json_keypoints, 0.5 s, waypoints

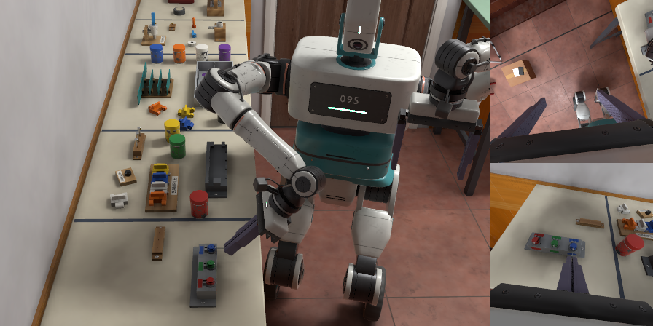R 527 -213 42, 18 -62 -77, -96 -27 0, 2. L 397 190 264, 0 0 -100, 0 -100 0, 128. Base. Camera 1429 26 1008, -77 -18 -61, -24 97 2
{"right": {"points": [506.1, -138.3, 134.2, 537.7, -209.6, 42.4, 516.7, -215.5, 42.4]}, "left": {"points": [397.3, 190.4, 384.2, 397.4, 116.3, 264.2, 397.2, 264.3, 264.1]}, "base": [0.0, 0.0, 0.000]}

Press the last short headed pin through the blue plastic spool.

{"right": {"points": [508.4, -143.6, 134.1, 538.3, -215.4, 42.3, 519.0, -220.7, 42.3]}, "left": {"points": [396.6, 190.9, 384.0, 396.7, 116.9, 264.0, 396.6, 264.9, 264.1]}, "base": [-0.7, 0.0, 0.000]}
